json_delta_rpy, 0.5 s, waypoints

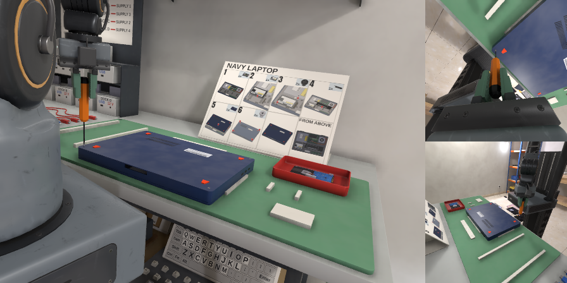R 313 276 164, 0 0 -100, 94 -34 0, 18. Base. Camera -9 -317 257, 78 57 -27, 61 -78 12

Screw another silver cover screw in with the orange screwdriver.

{"arm": {"position": {"x": 8.8, "y": 1.8, "z": 0.0}, "rotation": {"roll": 0.0, "pitch": 0.0, "yaw": 67.6}, "grip": 0.09}, "base": {"forward": 0.4, "left": 0.0, "turn_left": 0.0}}
